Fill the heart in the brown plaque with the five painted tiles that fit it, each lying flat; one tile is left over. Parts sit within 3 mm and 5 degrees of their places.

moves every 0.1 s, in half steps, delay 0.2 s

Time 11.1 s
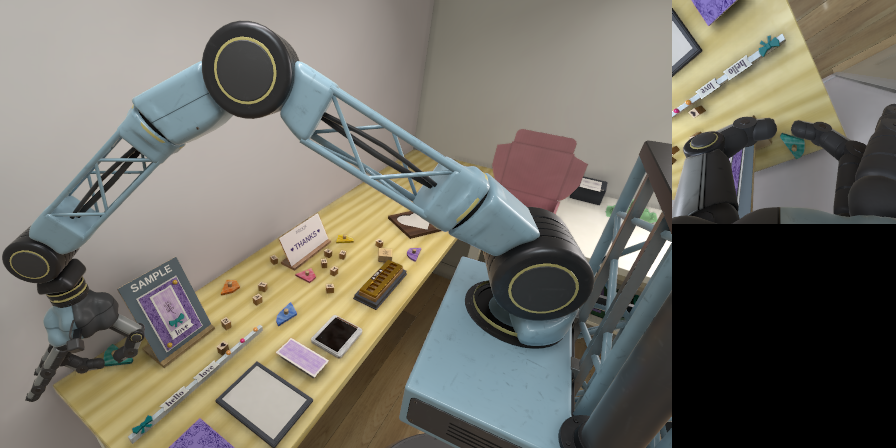C532 R387668380512599499406511468017t500479658i530625657m500519660r470625657e471530390

R511500503504576492500
R509500503504574492500
R509500503502566493500
R508500504500554494500
R505500503499538496500
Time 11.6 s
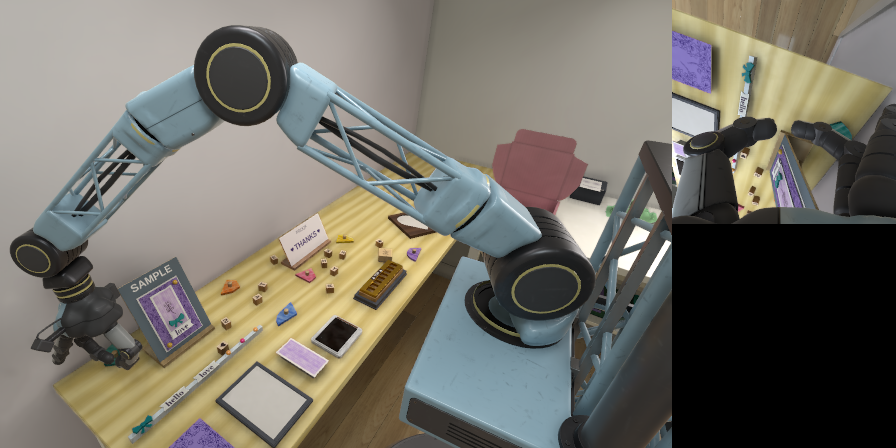C532 R390668380516598492410518539017t500479658i530625657m500519660r470625657e470529385

R503500501499522498500
R503500501500510500500
R503500501500504500500
R500500500
hold
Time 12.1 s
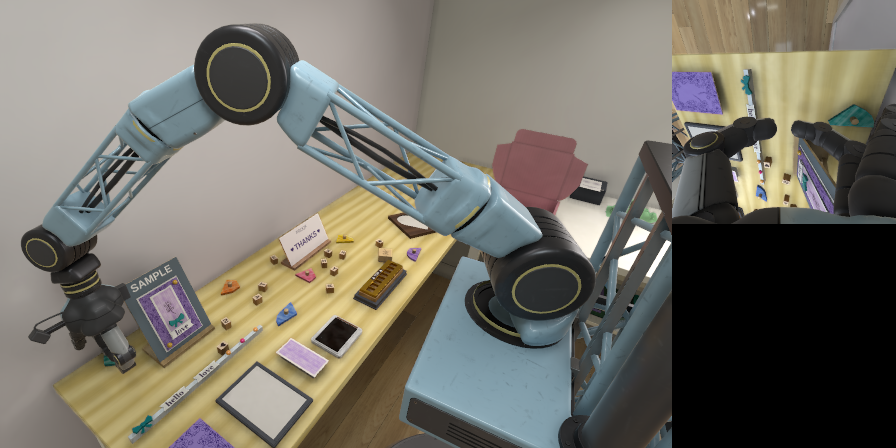C532 R391668381516598487423520561017t500479658i530625657m500519660r470625657e470529385

hold
hold
R499508504
R496518508
R491534511
R490550514
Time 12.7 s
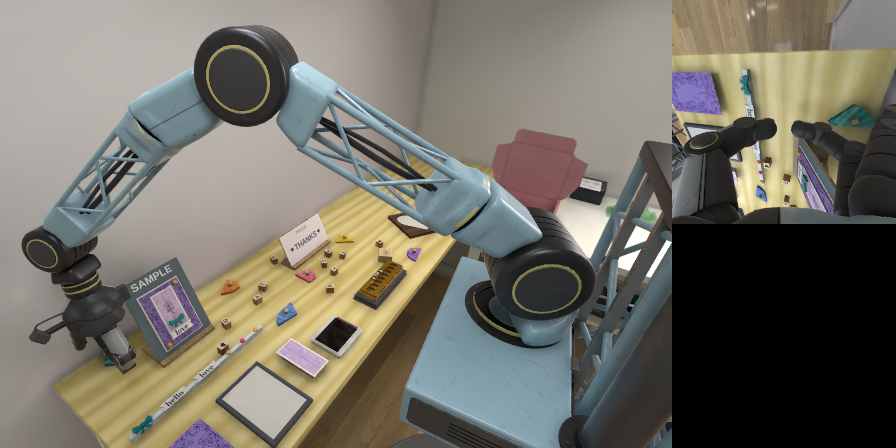C532 R391670381516598487423520561017t500479658i530625657m500519660r470625657e470529385

R490558516
R492556513
R495544506
R498530501
R502518499
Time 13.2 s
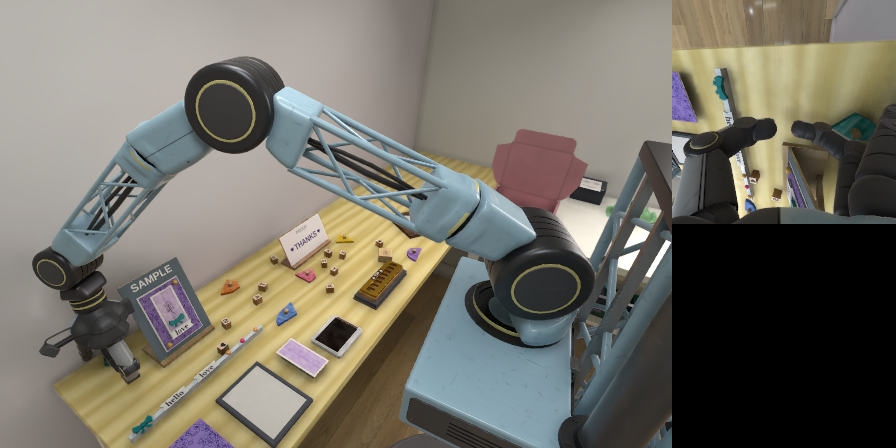C532 R389683385517598487423521561017t500479658i530625657m500519660r470625657e465539387

R503512501
Rr500502498
R502502499
R502502493r500502498
R503500489
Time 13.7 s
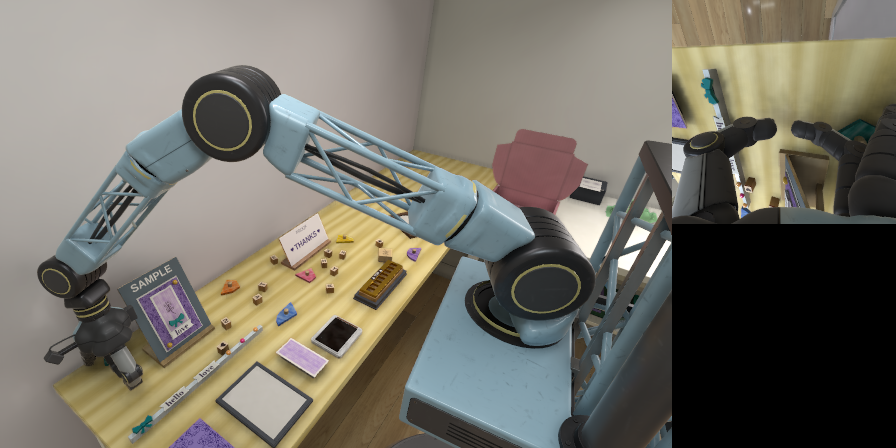C532 R389687385516598488423520561017t500479658i530625657m500519660r470626656e464542387

R508498479497500499500
R512498471497500497500
R518498463
R520498458497500497500
R522496457
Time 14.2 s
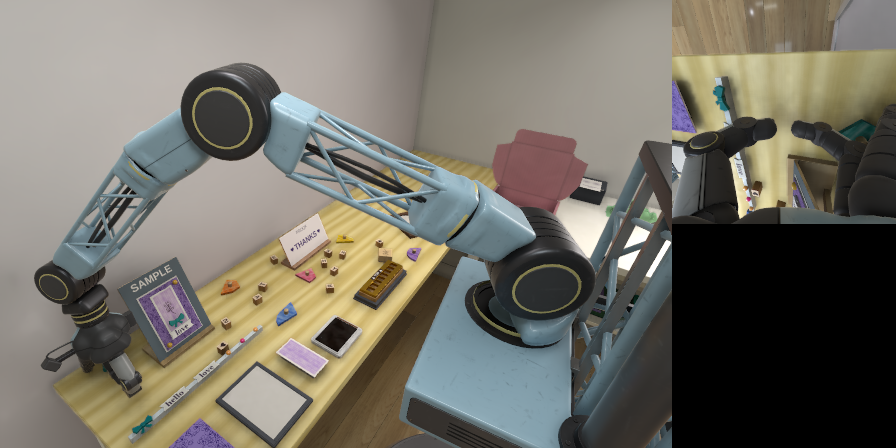C532 R391687379517598487424521561017t500479658i530625657m500519660r470627655e464541385

R525496459497500497500
R525496459496500495500r500499500
R525496459
R524496463497500497500
R523496466496500495500r500498501
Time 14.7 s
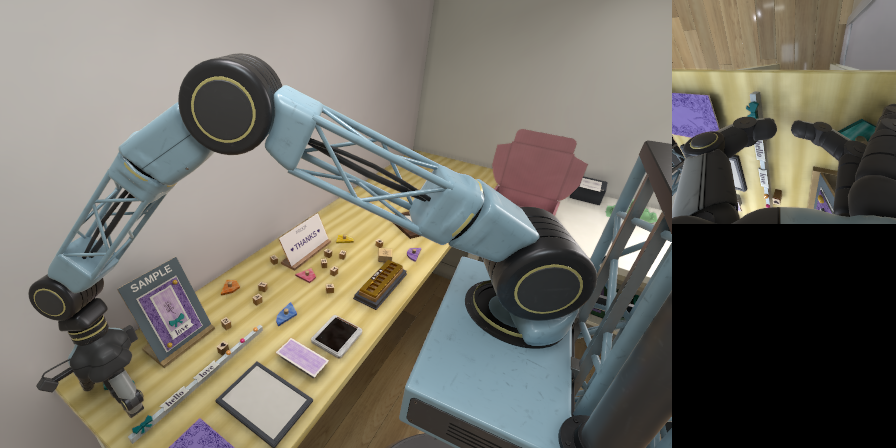C532 R397686368519597485424524561017t500479658i530625657m500519660r470626656e465537381

R518498476r500501498
R512498484r500501498
R506490494r500502497
R500480500498498501500r500503495
R497466505501496502500r500506494
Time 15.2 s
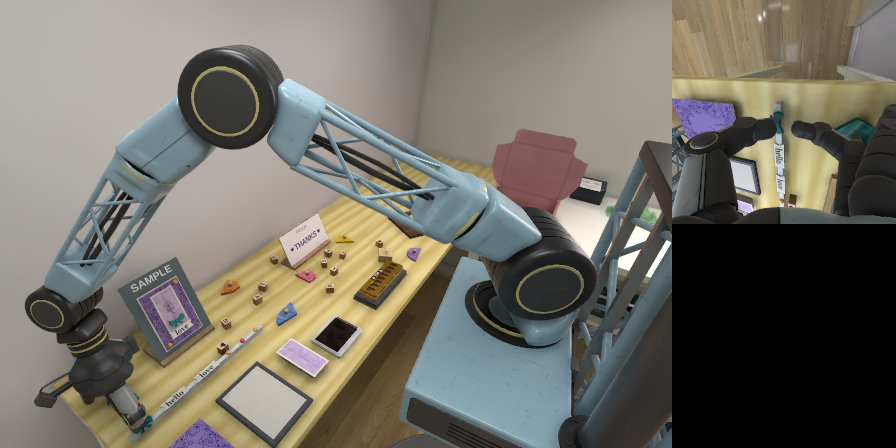C532 R402684361521597484425526560017t500479658i530625657m500519660r470621660e467534377

R495454510504492505500r500505495
R486458517505480509500
R479470525507468510500
R471480534509456514500
R466484538508448519500
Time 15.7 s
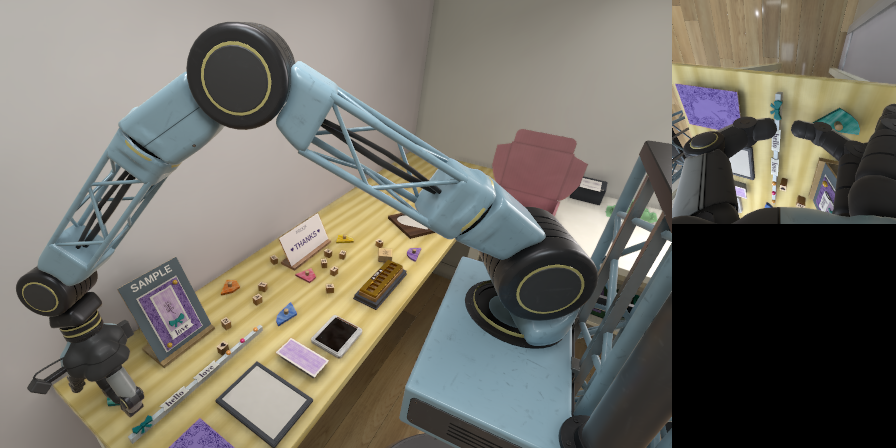C532 R399675364517598489417520552017t500479658i530625657m500519660r470620661e470528377

R465488542507446521500
R465490542505446522500
R465492542502446520500
R467492542500448521500
R472494538499454517500
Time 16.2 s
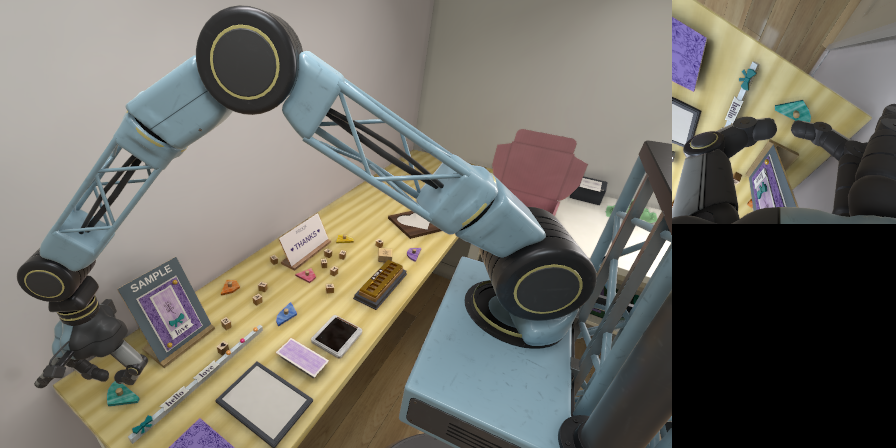C532 R390671375502600500400502506017t500479658i530625657m500519660r470620661e473524380

R478496530498464513500
R483498520497476511500
R491498511498486507500
R495498506499492503500
R499500503
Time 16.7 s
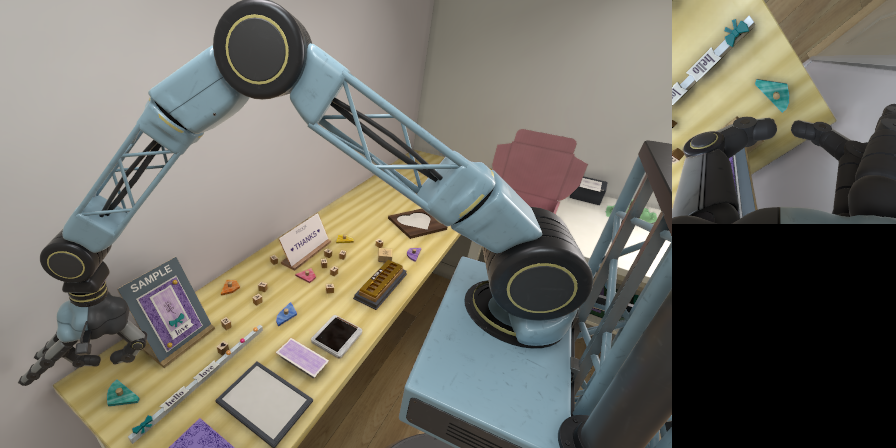C532 R383670383489599497405489472017t500479658i530625657m500519660r470620661e475523392

hold
hold
hold
R502508499
R505518496
R508534491
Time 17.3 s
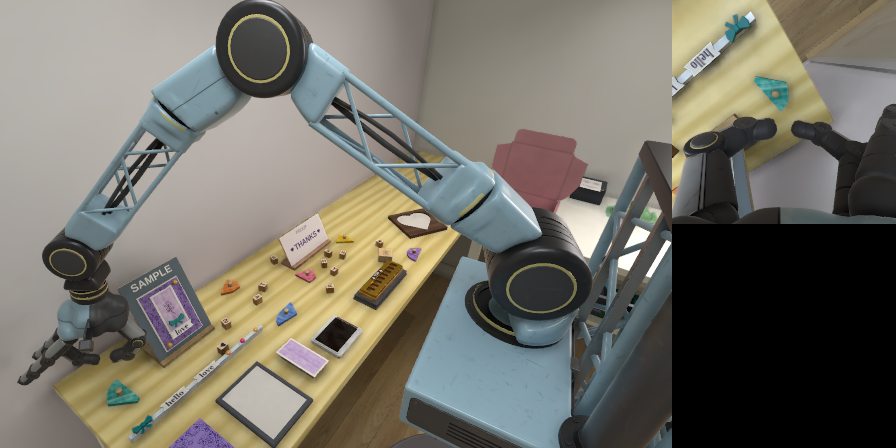C532 R383670383489599496405488470017t500479658i530625657m500519660r470620661e475523394

R509548489
R509558489
R508562491
R505550494
R501536497
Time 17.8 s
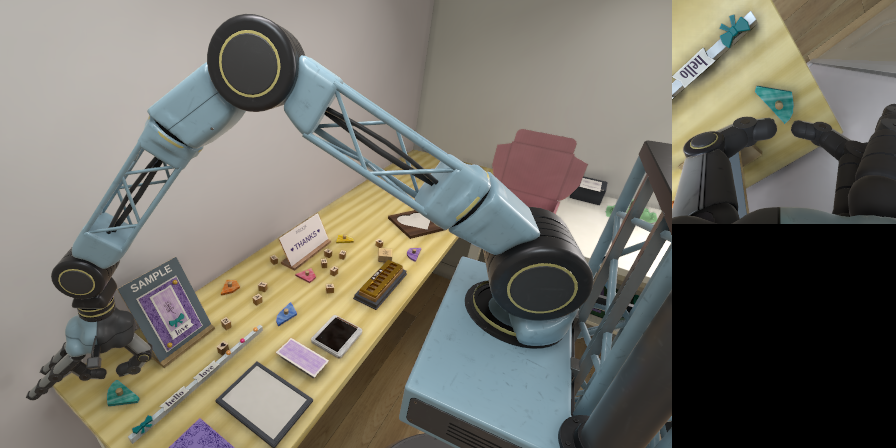C532 R384681381489599496405488470017t500479658i530625657m500519660r470620661e472529392

R500522500
R503516501
R501508502
R500502500
hold
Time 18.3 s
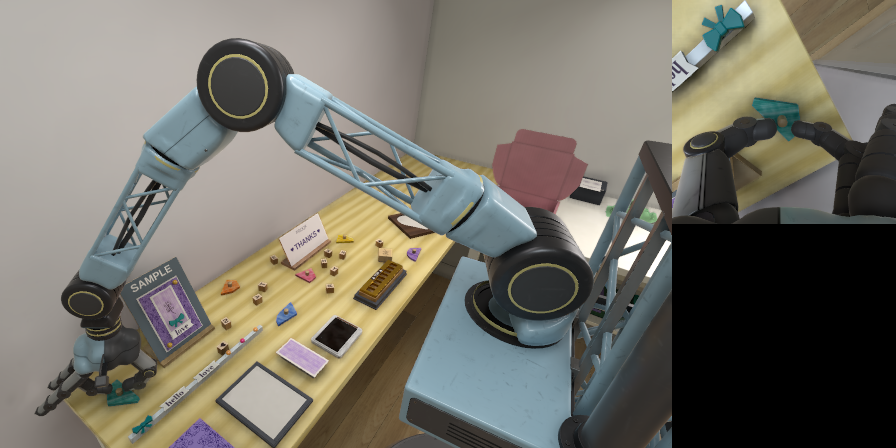C532 R385690380489599496405488470017t500479658i530625657m500519660r470620661e468535392

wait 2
Rt500503500m500496500r500504496
Rt500505500m500495500
Rm500495500
Rt500504500m500495500
Rt500503500m500495500
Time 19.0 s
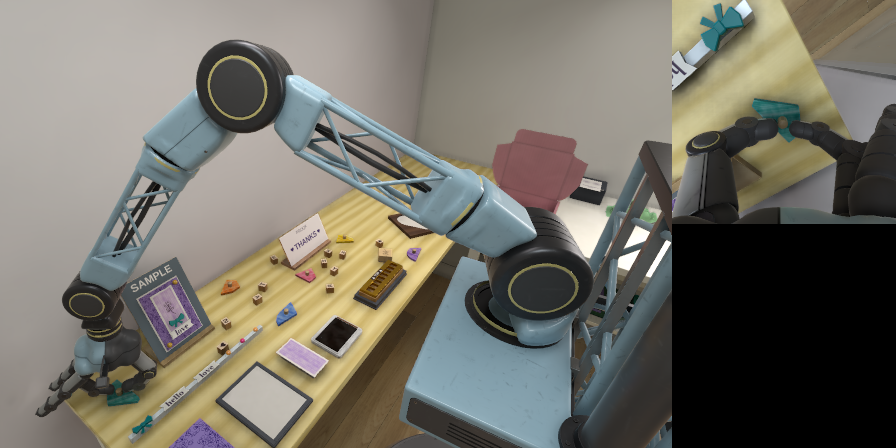C532 R385690380489599496405488470011t500481658i530625657m500516660r470620661e468535392

Rt500503500m500495500
Rt500500499i500499501m500498498r500505496
Rt500501498i500495504m500496497r500501499
R501492502i500492507r500497502
R501476502t500504498i500492507m500495498r500494505
R509458501i500492506r500495504e520468511
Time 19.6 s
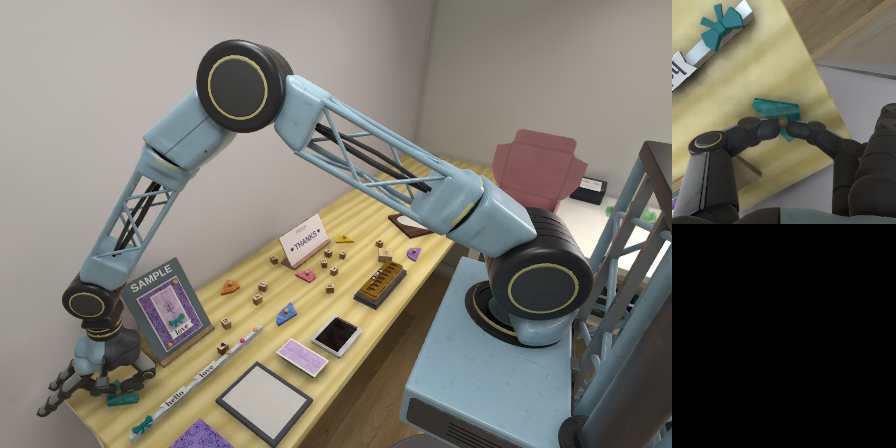C532 R385690380489599496405488470006t500483658i530622660m500512660r470619662e468535392

R524444503500498500500t500503499
R552440511500494500500t500502499i500497502m500497499r500501499
R589446518500490500500i500497502r500502498
R616458535500488500500r500503498
R625468551499488498500i500498501
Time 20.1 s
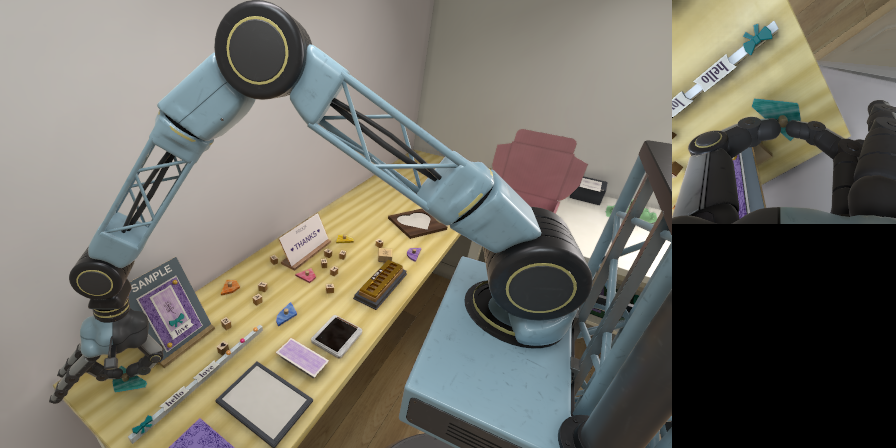C532 R396676383488599496407487466005t500484658i530613667m500512660r470612668e478519395

R621478567499488498500m500496498
R616488583499488498500t500503499i500498501r500503498
R609494594499488498500i500496502m500495498r500501499
R601496596497488497500i500494503m500495497r500499501
R595498596499490496500i500493504r500498502
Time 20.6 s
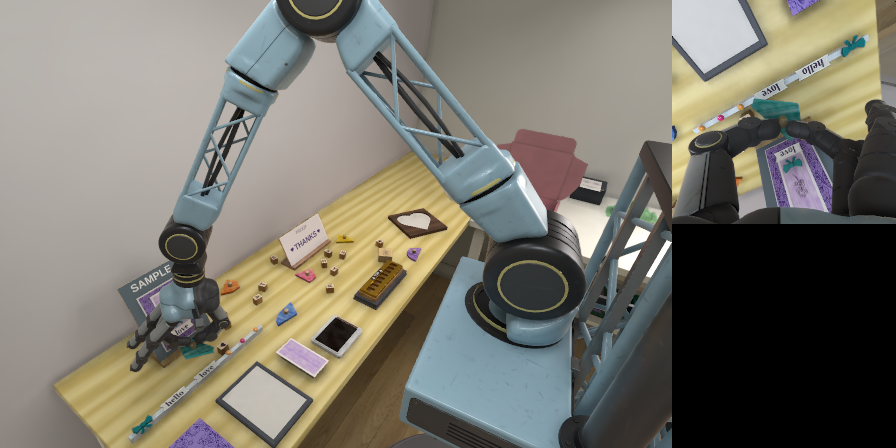C532 R426671399488599496411487456005t500484658i530610668m500512660r470614666e494506406

R589498598499490498500t500504498i500495503r500496503e561484563
R589500598500490500500i500496502r500497502e555486548
R591502604500492500500e551486536
R591502604499492498500e545488530
R587502599499492498500e541490529
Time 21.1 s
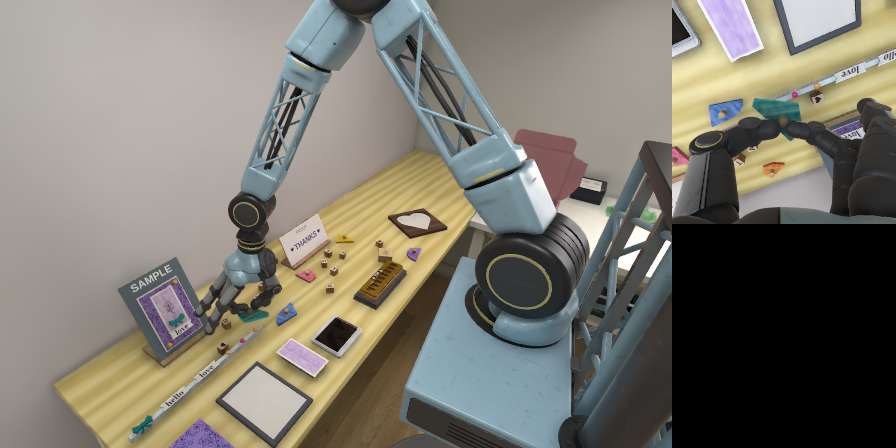C532 R451671426489599494416487447005t500484658i530601673m500512660r470609669e511500424

R582502596500490500500e545494536
R582502594502490499500e555500548
R582502594501492497500e563502556
R582500596499492498500e568506556
R583502598500492500500
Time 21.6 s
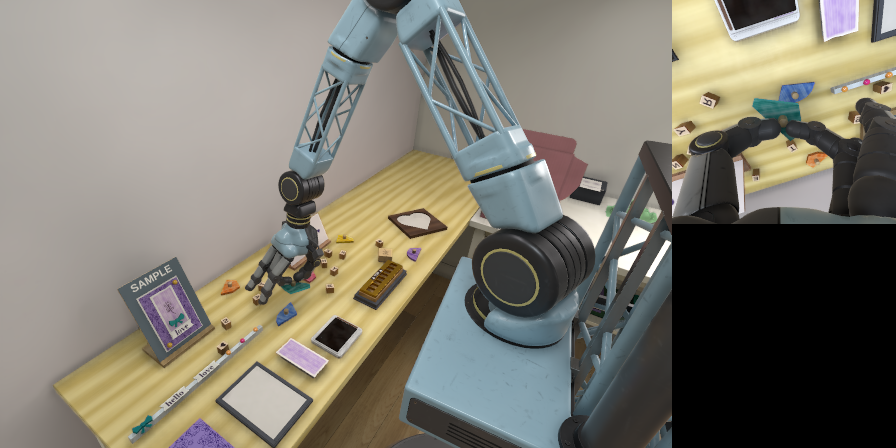C532 R475671453490599493421487441005t500484658i530601673m500512660r470607671e525498435

R585502599502492499500
R589502604502490499500
R590504608500490500500
R593504609500490500500
R592504608500490500500
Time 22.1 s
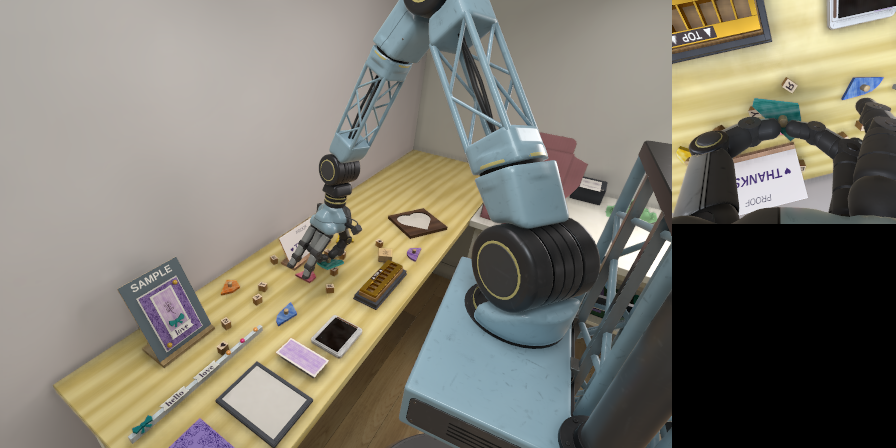C532 R501672483491599492427488433005t500484658i530601673m500512660r470607671e550502453

R592502608502492499500
R593502609502492499500
R593502609502490499500e563530535
R592504608500490500500e559534534
R590504608500490500500e559540534
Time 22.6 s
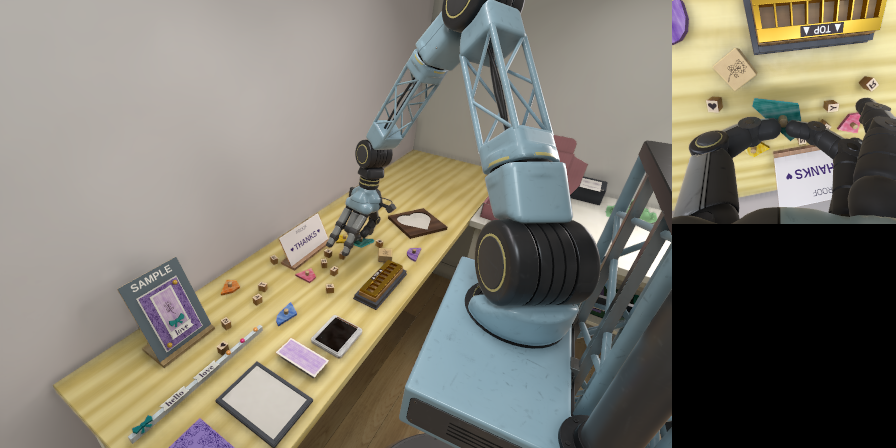C532 R524672510491599491432488427005t500484658i530601673m500512660r470607671e568508463

R592504608502492499500e559544534
R593502609502492499500e556546533
R593502609502490499500
R590504608502490499500
R586506603502492499500
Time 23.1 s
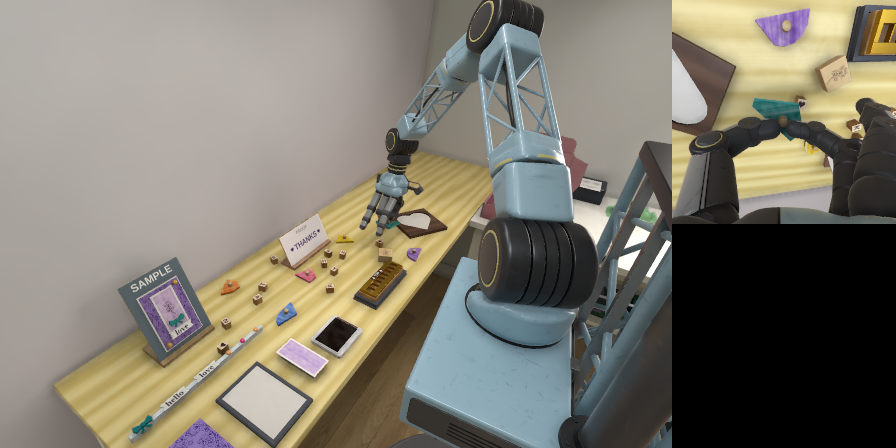C532 R550673540492599490439487421005t500484658i530601673m500512660r470607671e585520472

R580512595502492499500
R564524577502494499500
R538540549502496499500
R517546522
R504540507
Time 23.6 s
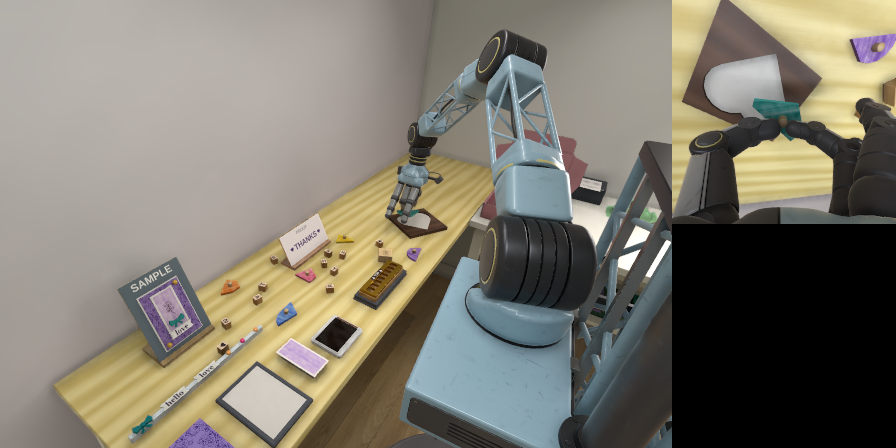C532 R571677565493599489446487417005t500484658i530601673m500512660r470607671e596537482

R500528500t500503498i500500501m500496498
R497514499i500503499m500497499r500505496
Ri500505497r500507495
Ri500506496r500508494
Ri500506496
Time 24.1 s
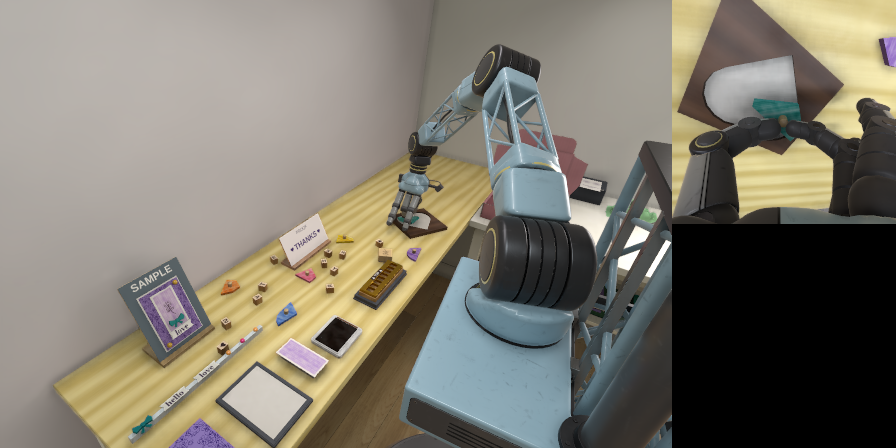C532 R573685566493599490446488417005t500484658i530603672m500513661r470608670e597545485

hold
hold
R502500499500502500500
R504502499500506500500
R504502499500508500500i500502499r500506495
R504500499500508500500
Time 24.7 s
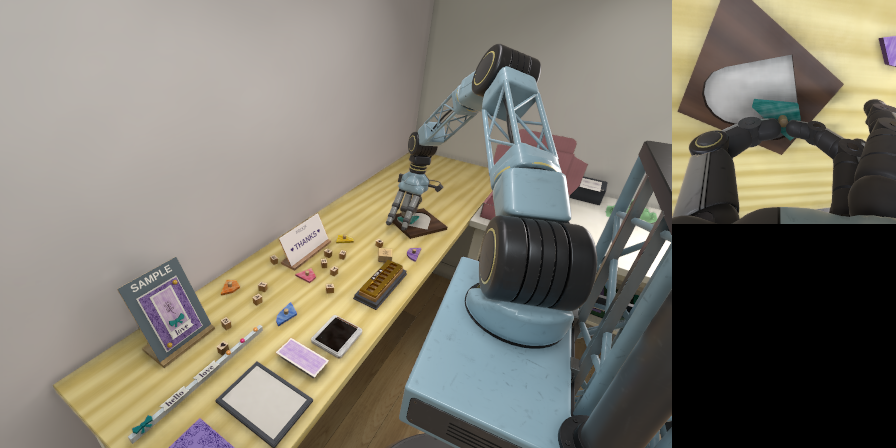C532 R573685566493599490445488417005t500484658i530609669m500513661r470610669e597545485

R502502499
R502504499
R499508498
R499506498
R499506498
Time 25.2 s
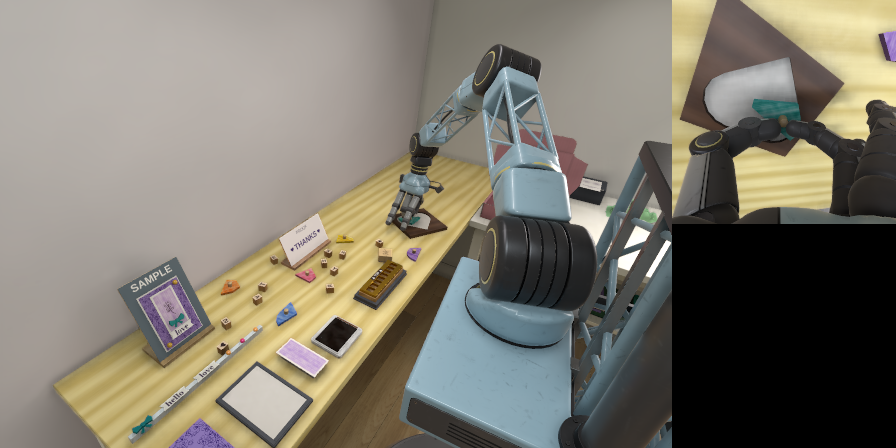C532 R573686566492599490441488420005t500484658i530611667m500513661r470611668e597545485

R497504499
R497504497
R499504498
hold
hold
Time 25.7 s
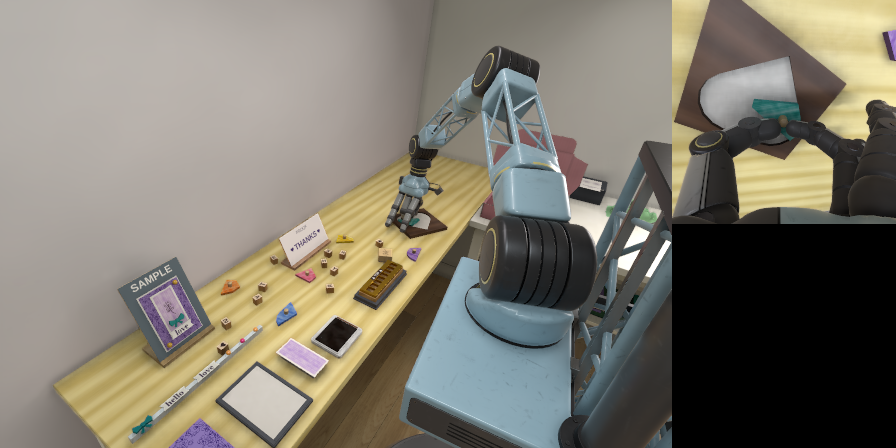C532 R573688566492599490441488420005t500484658i530611667m500513661r470611668e597545486

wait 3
Rt500501499m500498499r500503498
Rt500500501m500499500r500501500
Rt500499500m500501500
R500498500
Rt500498500m500502500r500498501
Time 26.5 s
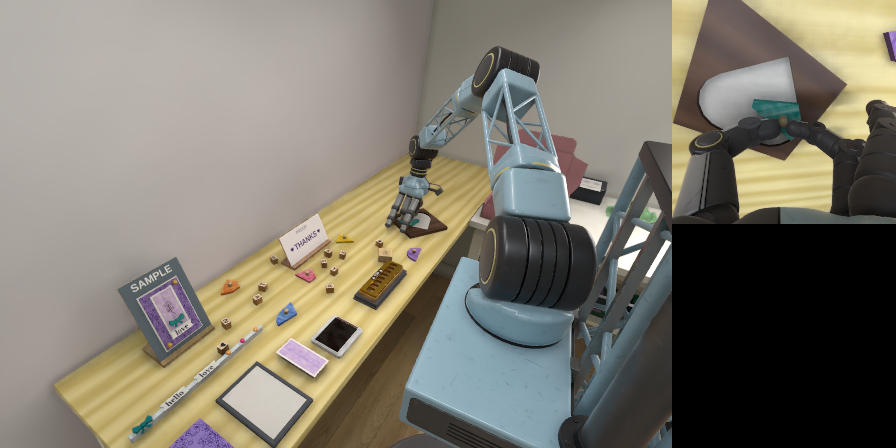C532 R573688566492599490441488420005t500484658i530611667m500513661r470612668e597546486

R499498498t500497500i500503498m500504500r500502499
R499490498t500494500i500508494m500506500r500509494
R500478500t500496500i500511492r500511491
R497462499i500510493r500508493
R492452494i500507495
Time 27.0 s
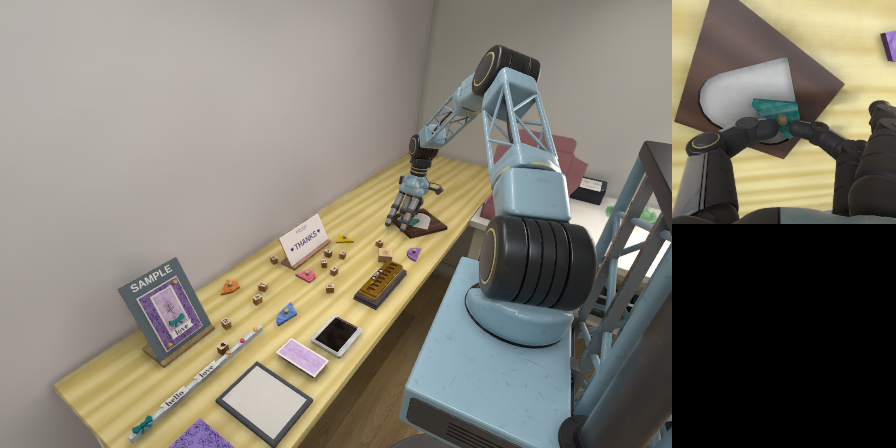C532 R573686566493599490441488420014t500480658i530615664m500517661r470616665e597545485

R477454480500504500500i500503497r500509492
R457462463500508500500m500500499
R437474444500510500500
R422482430500512500500r500505496
R413488422497514499500
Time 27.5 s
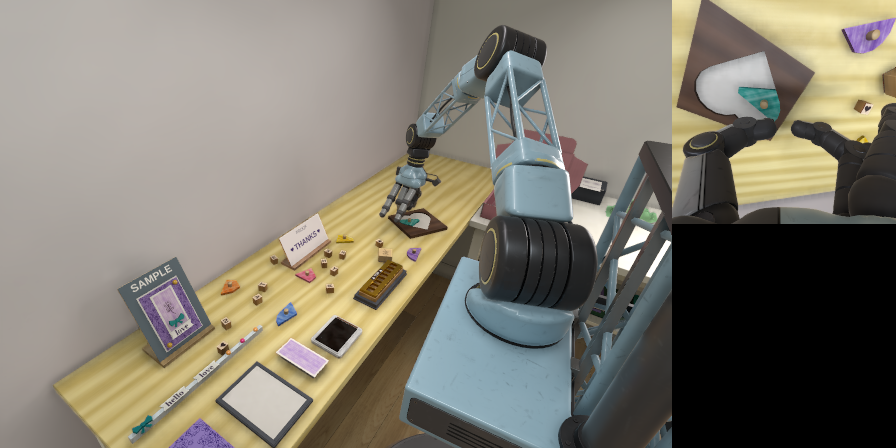C532 R564675558492599491437488423017t500478658i530624658m500519660r470622659e593532479

R412490418497514499500r500502498
R410492419498514501500
R410490419500514500500
R411492421500514500500
R408494420498514501500
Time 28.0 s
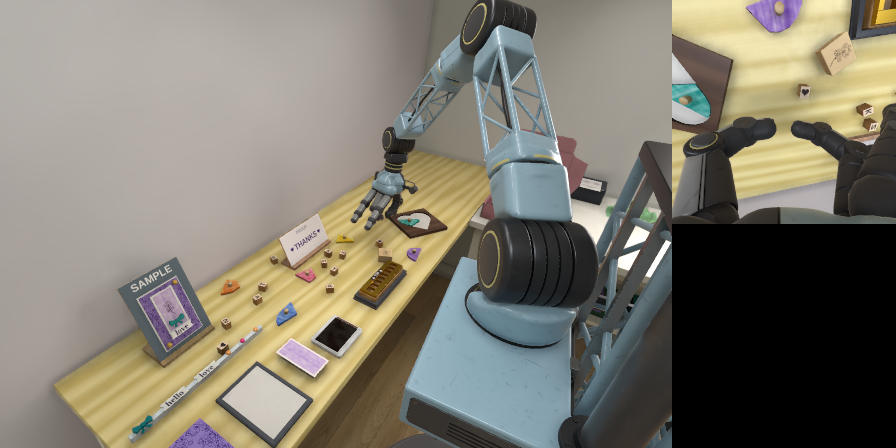C532 R540673537491599492427489432018t500478658i530624657m500519660r470625657e579518472

R411494421498514501500
R411492421498514501500
R411494421498516501500
R409494422500516500500
R409496422500516500500
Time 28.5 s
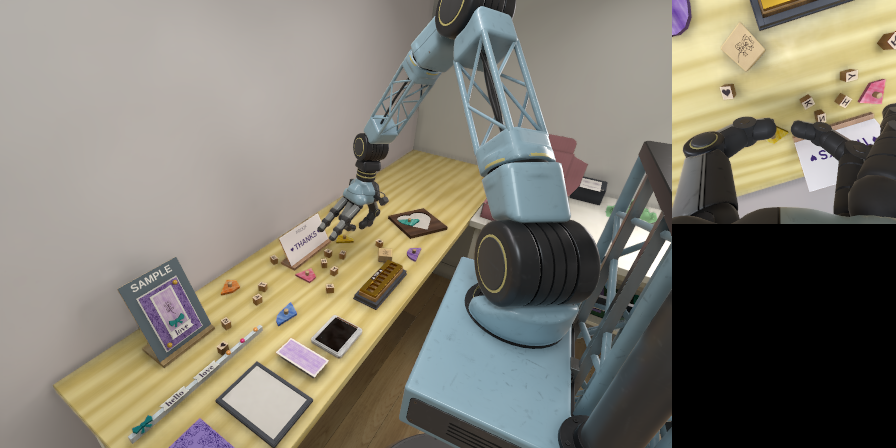C532 R517671517490599493419488442018t500478658i530624657m500519660r470625657e565511465

R407496424500518500500
R409498428500520500500
R411498429498520501500
R422498438498516501500
R438500450501514502500
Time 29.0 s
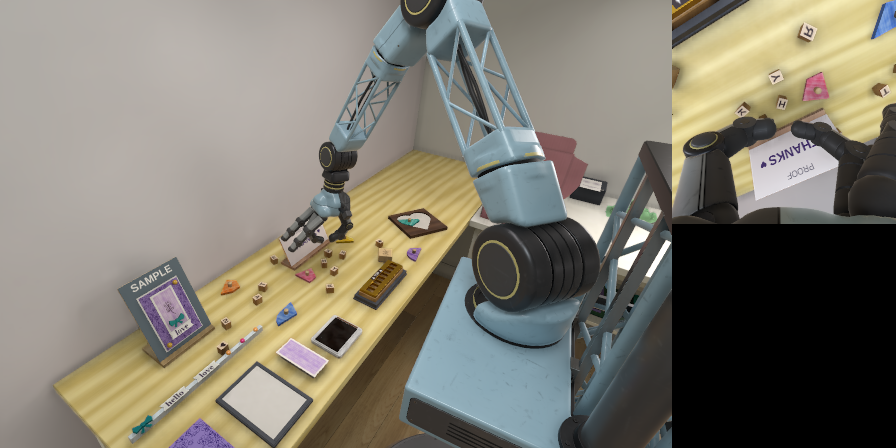C532 R492670496489599495410488457018t500478658i530624657m500519660r470625657e546506455

R456500467501510502500
R473498479500506500500
R487498492
hold
hold
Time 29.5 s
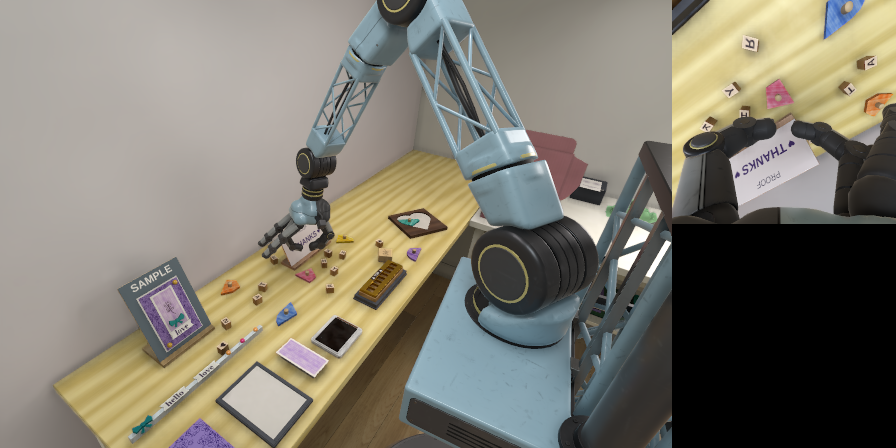C532 R479670486489599496406488467018t500478658i530624657m500519660r470625657e534504449

hold
hold
R502508499e492504502
R503518497e489510505
R505536494e488520514
